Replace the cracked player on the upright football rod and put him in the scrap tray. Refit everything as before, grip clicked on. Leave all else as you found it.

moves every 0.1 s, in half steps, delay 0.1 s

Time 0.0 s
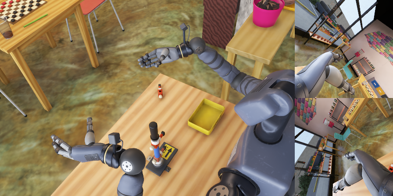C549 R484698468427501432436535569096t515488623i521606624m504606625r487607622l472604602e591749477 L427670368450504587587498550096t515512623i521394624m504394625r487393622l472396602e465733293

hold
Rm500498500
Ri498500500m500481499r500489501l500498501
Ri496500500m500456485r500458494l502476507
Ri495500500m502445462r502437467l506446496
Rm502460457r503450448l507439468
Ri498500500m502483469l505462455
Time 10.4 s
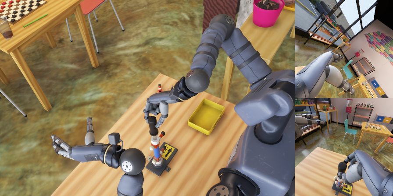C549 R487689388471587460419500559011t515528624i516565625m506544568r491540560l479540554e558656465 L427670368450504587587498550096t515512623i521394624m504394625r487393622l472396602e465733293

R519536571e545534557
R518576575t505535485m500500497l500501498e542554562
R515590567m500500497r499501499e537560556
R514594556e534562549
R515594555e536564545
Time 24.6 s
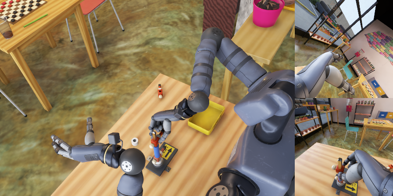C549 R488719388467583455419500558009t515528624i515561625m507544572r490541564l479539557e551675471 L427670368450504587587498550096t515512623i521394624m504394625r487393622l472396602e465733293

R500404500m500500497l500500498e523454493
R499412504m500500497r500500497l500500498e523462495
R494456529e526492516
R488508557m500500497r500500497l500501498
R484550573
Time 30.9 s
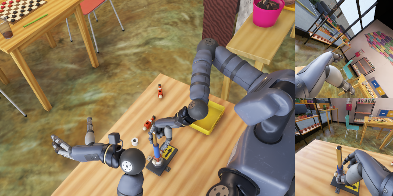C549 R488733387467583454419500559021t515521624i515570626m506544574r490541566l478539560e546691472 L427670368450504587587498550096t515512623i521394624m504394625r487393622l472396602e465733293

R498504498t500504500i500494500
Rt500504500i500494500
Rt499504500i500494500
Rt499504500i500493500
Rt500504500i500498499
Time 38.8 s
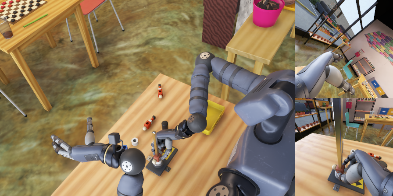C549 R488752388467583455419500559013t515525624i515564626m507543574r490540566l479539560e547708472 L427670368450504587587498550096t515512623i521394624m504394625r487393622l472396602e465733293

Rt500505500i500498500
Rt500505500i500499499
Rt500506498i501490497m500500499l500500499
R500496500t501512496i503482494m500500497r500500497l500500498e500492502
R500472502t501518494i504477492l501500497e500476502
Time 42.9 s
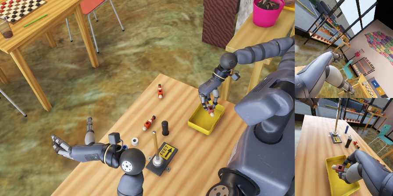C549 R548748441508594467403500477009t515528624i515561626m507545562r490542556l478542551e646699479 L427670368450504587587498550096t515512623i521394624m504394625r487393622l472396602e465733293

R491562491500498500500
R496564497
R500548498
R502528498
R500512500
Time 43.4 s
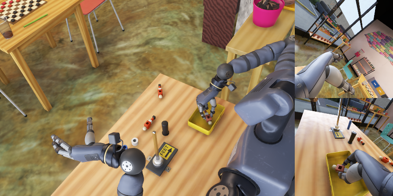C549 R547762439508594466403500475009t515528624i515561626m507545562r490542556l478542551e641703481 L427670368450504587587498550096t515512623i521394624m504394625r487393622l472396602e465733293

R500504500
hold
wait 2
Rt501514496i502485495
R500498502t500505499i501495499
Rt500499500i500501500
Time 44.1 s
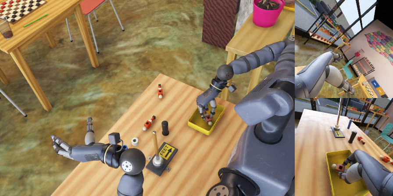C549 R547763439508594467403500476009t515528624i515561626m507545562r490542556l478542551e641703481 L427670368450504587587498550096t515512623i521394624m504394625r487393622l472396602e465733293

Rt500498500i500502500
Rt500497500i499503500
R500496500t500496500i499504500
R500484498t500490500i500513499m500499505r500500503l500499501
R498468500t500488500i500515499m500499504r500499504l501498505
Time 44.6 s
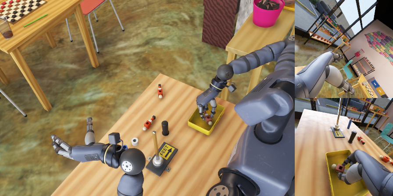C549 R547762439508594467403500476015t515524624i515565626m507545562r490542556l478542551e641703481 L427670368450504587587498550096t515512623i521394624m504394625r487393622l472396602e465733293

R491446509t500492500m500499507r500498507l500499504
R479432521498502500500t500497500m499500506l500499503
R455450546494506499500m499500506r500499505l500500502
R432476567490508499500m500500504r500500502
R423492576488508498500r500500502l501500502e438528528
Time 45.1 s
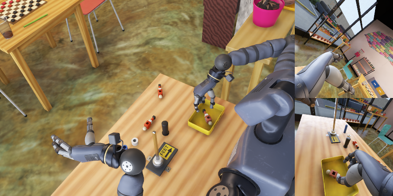C549 R542750444508593465403500478032t515514625i515579625m506543572r490540564l478540556e639703483 L427669368450504587587498550096t515512623i521394624m504394625r487393622l472396602e465733293

R423498578490510499500e432518525
R423500578492510499500l500500502e433520521
R423500576490510499500l500500502
R423502578490510499500
R423500578492510499500
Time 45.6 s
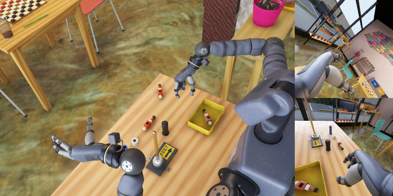C549 R521748465506589455401499486032t515514625i515580625m507543574r490540566l478540559e621710489 L427669368450504587587498550096t515512623i521394624m504394625r487393622l472396602e465733293

R423500578492510499500
R423500578490510499500e415510504
R423502576490510499500
R427508573492510499500
R451524552
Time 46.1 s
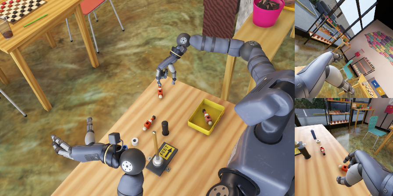C549 R498748488502584445400500495032t515514625i515580625m507543574r490540566l478540560e593715491 L427670368450504587587498550096t515512623i521394624m504394625r487393622l472396602e465733293

R474534527500504500500
R492526511
hold
hold
R500500500500500500500
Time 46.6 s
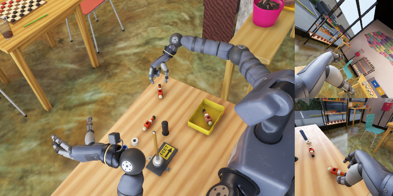C549 R493754494501583444400500498032t515514625i515580625m507543574r490540566l478540560e588717490 L427670368450504587587498550096t515512623i521394624m504394625r487393622l472396602e465733293

hold
hold
R499512490t500504500i500496500
R501528480t500505500i500495500
R501538476t500505500i500495500
R502540474500502500500t500505500i500495500
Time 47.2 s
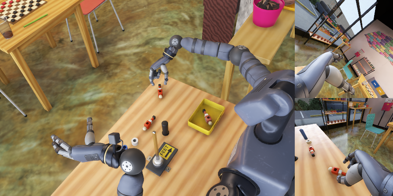C549 R493758491501583444400500498026t515518625i515576625m507543574r490540566l478540560e589720490 L427670368450504587587498550096t515512623i521394624m504394625r487393622l472396602e465733293

R501534476t500504500i500495500
R500526482t500504500i500495500
R499514490t500505500i500495500
Rt500505500i500495500
Rt500505500i500495500
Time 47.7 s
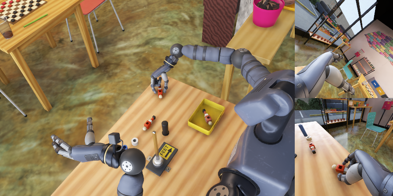C549 R493765486501583444400500498018t515523625i515569625m507543574r490540566l478540560e591722489 L427670368450504587587498550096t515512623i521394624m504394625r487393622l472396602e465733293

Rt500505500i500495500
Rt500505500i501494500
Rt500505500i501494500
Rt500505498i501495498
R500496500t501512496i502489496m500500498r500501498l501500498
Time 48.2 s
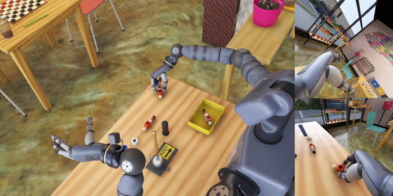C549 R493765486501583444400500498010t515529625i516564626m507543574r490540566l478540560e591722489 L427670368450504587587498550096t515512623i521394624m504394625r487393622l472396602e465733293

R500472500t501519493i502483493m500500497r500500497
R501446494t502519494i503482494m500500497l501500497e507472507
R502426474500504500500i503482494m500500497r500500497
R501418452500510500500m500500497r500500497l501500498
R500424429500514500500m500500497r500500497l501500498
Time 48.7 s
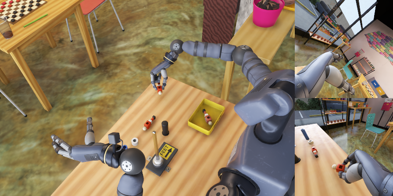C549 R493755484500583444400500500008t515530624i517563625m507543570r490540563l479540557e593718490 L427670368450504587587498550096t515512623i521394624m504394625r487393622l472396602e465733293

R500436413500516500500m500500497r500500497l500500498
R499444407500516500500
R499442407498516500500m500500497r500501497l500500498
R499442407498518500500e503464505
R498444409498518500500e494464503
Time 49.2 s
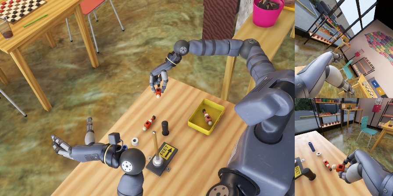C549 R492737462492583445401500514008t515530624i517563625m507543566r490540559l479540554e599710492 L427670368450504587587498550096t515512623i521394624m504394625r487393622l472396602e465733293

R498444409498518500500t503518494m500501498r500501499l500501499
R499444407498518500500
R499444407500518500500
R499442407500518500500m500501499r500501499l500501499
R499442407498516500500
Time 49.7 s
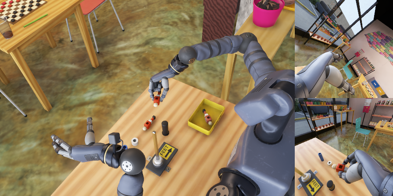C549 R491720434482583448405500532008t516530624i516563625m507545563r490541557l478541552e589700492 L427670368450504587587498550096t515512623i521394624m504394625r487393622l472396602e465733293

R499444407498516500500
R499444407498518500500
R499444407500518500500e420432465
R499444407500518500500e417428454
R499444407500518500500e417428444
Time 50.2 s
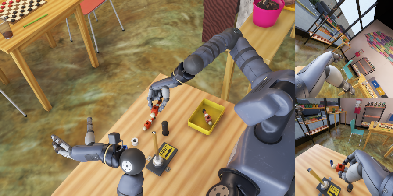C549 R489705409473583451411499547008t516530624i516563625m507545563r490542556l478541551e568684484 L427670368450504587587498550096t515512623i521394624m504394625r487393622l472396602e465733293

R499446407498518500500e420426433
R498452413498516500500
R498486437500510500500
R500518468500506500500
R501522490
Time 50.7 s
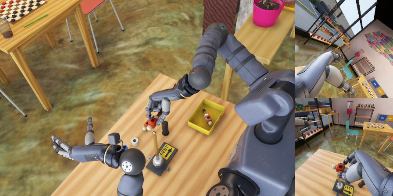C549 R488695389467583455418499558008t516530624i516563625m507545563r490542556l478541551e553671471 L427670368450504587587498550096t515512623i521394624m504394625r487393622l472396602e465733293

hold
hold
hold
R500506500502502498500
R500510500505506497500
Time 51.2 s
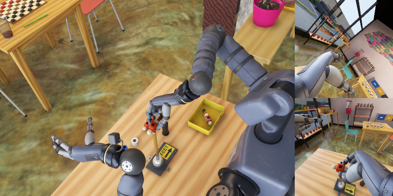C549 R488698388467583455419500559008t516530624i516563625m507545563r490542556l478541551e551672470 L427670368450504587587498550096t515512623i521394624m504394625r487393622l472396602e465733293

R500514498506506499500
R502516498504504499500
R502518498
R500518500
R500512500
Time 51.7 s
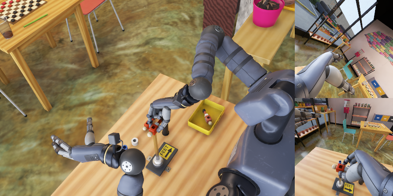C549 R489703388467585459421499562008t516530624i516563625m507545563r490542556l478541551e550672468 L427670368450504587587498550096t515512623i521394624m504394625r487393622l472396602e465733293

hold
Rt503517495r499501499
hold
R500504500
R500528500
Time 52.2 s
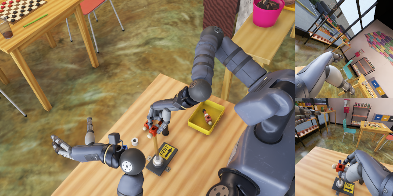C549 R489704388467585459421499561008t517530624i516563625m507545563r490543556l478542551e549673468 L427670368450504587587498550096t515512623i521394624m504394625r487393622l472396602e465733293

R500556500
R500580500e489536505
R500592500e487542504
R500598500e484552502
R500598500e484558502
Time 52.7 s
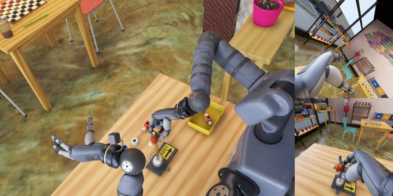C549 R488722388467585459421499561009t517530624i516562625m507545563r490543556l478542551e546683470 L427670368450504587587498550096t515512623i521394624m504394625r487393622l472396602e465733293

R500598500e484562498
R500596500e486560496
R502588500e490556497
R502574500e493546495
R500552500
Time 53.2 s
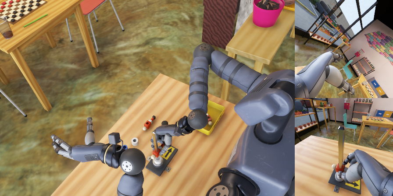C549 R489748388467585459421499561009t517530624i516562625m507545563r490543556l478542551e543698469 L427670368450504587587498550096t515512623i521394624m504394625r487393622l472396602e465733293

R500530500
R502512500
R500502500
hold
hold
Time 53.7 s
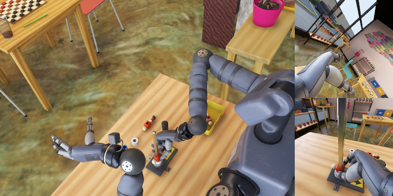C549 R489753388467585459421499561009t517530624i517562625m507545563r490543556l478542551e543701469 L427670368450504587587498550096t515512623i521394624m504394625r487393622l472396602e465733293

Rt501514496i501486495
R500498500t500505499i500495499
Rt500499500i500501500
Rt500498500i501502500
Rt500497500i500503500
R502500502t500496500i500504500
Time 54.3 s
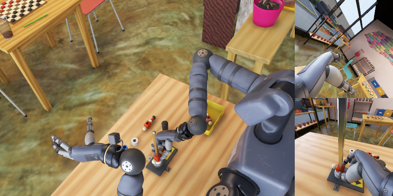C549 R489753388467585459421499561013t517527624i516565625m507545562r490543556l478542551e543701469 L427670368450504587587498550096t515512623i521394624m504394625r487393622l472396602e465733293

R509494511t500489500i500512500m500499505r500498504l501498502
R515486524t499488500i500513500m500498507r500499503l501497503
R518480547i499510500m500498507r500498507l501498505
R512476560500500502500t499496500i499504500m499500506r500499504e562476551
R471466549m499500505e540468530
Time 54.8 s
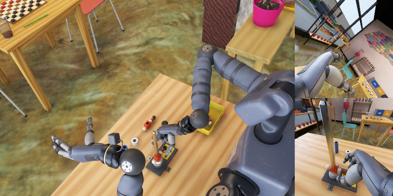C549 R492750395467585459421499561031t516515625i516579626m507543570r490541561l479539555e549699474 L427670368450504587587498550096t515512623i521394624m504394625r487393622l472396602e465733293

R427458528498498500500r500500502l500500502e510468503
R401458515498496500500t499500500e489472488
R398466510498496502500r500500502l500500502e478482481
R398474510496498501500r500500502l501500502e471492476
R402486511496498501500r500500502e469502476
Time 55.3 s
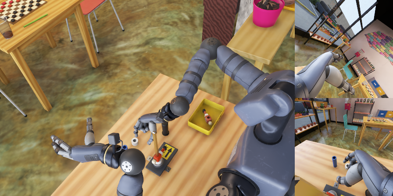C549 R471740402467584456420499560032t515514625i515579626m506543574r490540564l478539558e551692476 L427670368450504587587498550096t515512623i521394624m504394625r487393622l472396602e465733293

R430510509e474514480
R461530503e484518488
R486526500e493514495
Re498510500
hold
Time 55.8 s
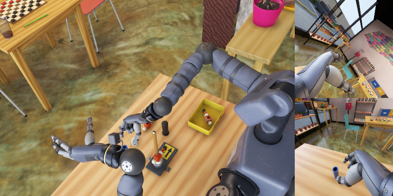C549 R457743404467583455419500559032t515514625i515579626m506543574r490540566l479539560e546694472 L427670368450504587587498550096t515512623i521394624m504394625r487393622l472396602e465733293

hold
R495514493t500504500i500496500
R490528486t500505500i500495500
R487538478t500505500i500495500
R487540478t500505500i500494500
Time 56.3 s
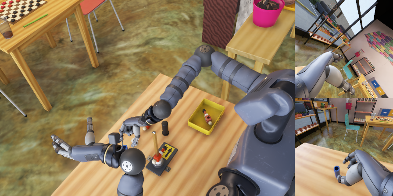C549 R456748401467583455419500559025t515519625i515575626m506543574r490540566l479539560e543699470 L427670368450504587587498550096t515512623i521394624m504394625r487393622l472396602e465733293

R489534480t500504500i500494500
R490526486t500504500i500494500e486510486
R495514491t500504500i500494500e493502493
R498504498t500505500i500494500
Rt500505500i500494500
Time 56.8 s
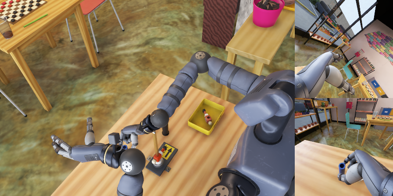C549 R454754398467583455419500559015t515525625i516566626m506543574r490540566l479539560e540702466 L427670368450504587587498550096t515512623i521394624m504394625r487393622l472396602e465733293

Rt500505500i500494500
Rt500505500i500493500
Rt500502500
Rt500507498i501492497
R502496500t501515495i502486494m500500497r500500497l500500498
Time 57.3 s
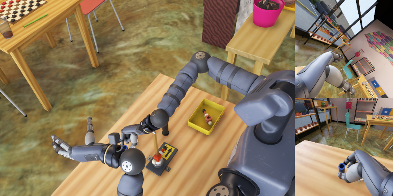C549 R453754398467583455419500559009t515528625i515561627m506543574r490540566l479539560e540702466 L427670368450504587587498550096t515512623i521394624m504394625r487393622l472396602e465733293

R502474500t501521493i503482492l501500497
R502444498m500500497r500500497
R513418496t502520494m500500497r500500497l501501497e509450507
R527402492m500500497e513438508
R540398489m500500497r500500497l500500498e519434509
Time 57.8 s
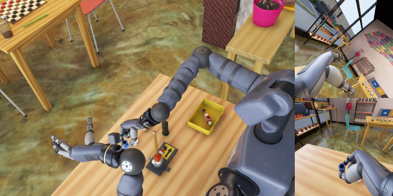C549 R455741397467583455419500559007t515529624i516560625m506544570r490540562l479539556e541696467 L427670368450504587587498550096t515512623i521394624m504394625r487393622l472396602e465733293

R549404484m500500497r500501497l500500498e521438507
R553406485e524440505
R553406483m500500497r500501497l500501498e524440503
R555406483e524442501
R555406483m500500497r500501498l500501498e526444500
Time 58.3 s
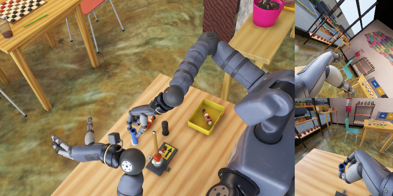C549 R470712392467583455419500559007t515529624i516560625m506544565r490541557l479540552e548676469 L427670368450504587587498550096t515512623i521394624m504394625r487393622l472396602e465733293

R553406483e527444496
R553406483e527446494
R553406485m500501499r499501499l500501500e529446492
R550416487e527452492
R538456489
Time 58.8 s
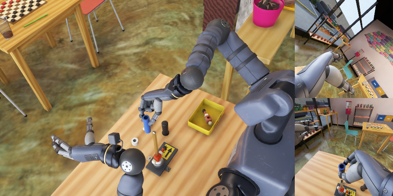C549 R485687388467583455419500559008t515529624i516560625m506545563r490543556l478541551e556661467 L427670368450504587587498550096t515512623i521394624m504394625r487393622l472396602e465733293

R523500493
R508514497
hold
hold
hold
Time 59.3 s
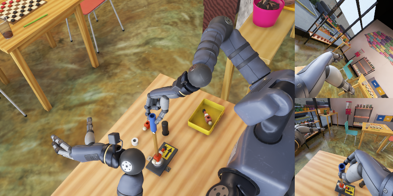C549 R488688387467583455419500559008t515529624i516560625m506545563r489543556l478542551e556661467 L427670368450504587587498550096t515512623i521394624m504394625r487393622l472396602e465733293

R500506500498498498500
R498514500499498496500
R498516500499500496500
R500516500
R500516500
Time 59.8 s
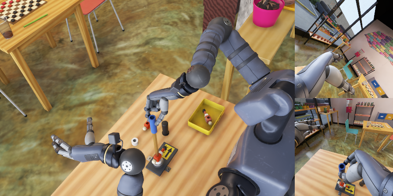C549 R487691387469583454419503559008t515529624i516560625m506545563r489543556l478542551e555662467 L427670368450504587587498550096t515512623i521394624m504394625r487393622l472396602e465733293

R500514500
hold
hold
R502500500
hold
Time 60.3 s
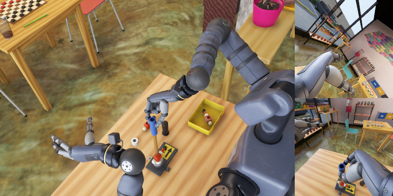C549 R487693387469583454419502559008t515529624i516560625m506545563r489543556l478542551e555663468 L427670368450504587587498550096t515512623i521394624m504394625r487393622l472396602e465733293

hold
hold
R500522500
R500548500
R500570500
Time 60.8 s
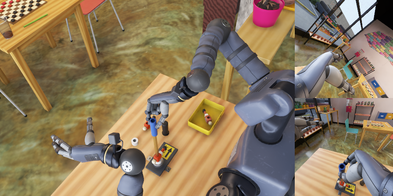C549 R487696387469583454419502559008t515529624i516560625m506545563r489543556l478542551e555664468 L427670368450504587587498550096t515512623i521394624m504394625r487393622l472396602e465733293

R500582500e487532508
R500588500e485536506
R500588500e483542508
R500588500e479546503
R500586500e481548505
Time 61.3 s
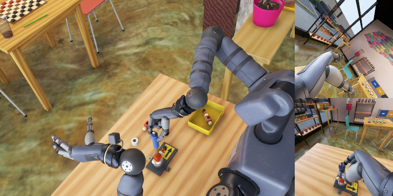C549 R487718387469583454419502558008t515529624i516560625m506545563r489543556l478542551e551674470 L427670368450504587587498550096t515512623i521394624m504394625r487393622l472396602e465733293

R502574500e484544502
R502558500e488534500
R500538500
R500522500
R500510500
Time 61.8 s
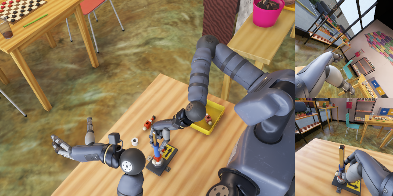C549 R487734387469583454419502559008t515529624i516560625m506545563r489543556l478542551e547684470 L427670368450504587587498550096t515512623i521394624m504394625r487393622l472396602e465733293

hold
hold
R500498500t501515496i502487496
Rt501505499i501496499
R500498500t500499500i500501500
Rt500498500i500502500
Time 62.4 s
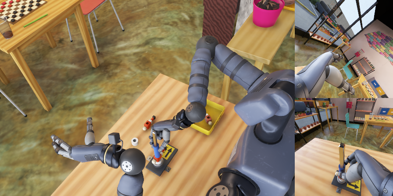C549 R487735387469583454419502559010t515528625i516561626m506545563r489543556l478542551e546685470 L427670368450504587587498550096t515512623i521394624m504394625r487393622l472396602e465733293

Rt500497500i500502500
R502498502t500496500i500503500
R508492513t500489500i499513500m500498503r500500503l501498502
R517488526t500488500i499516500m500497505r500499504l501498503
R529490550t500491500m500501507r501498507l501498505
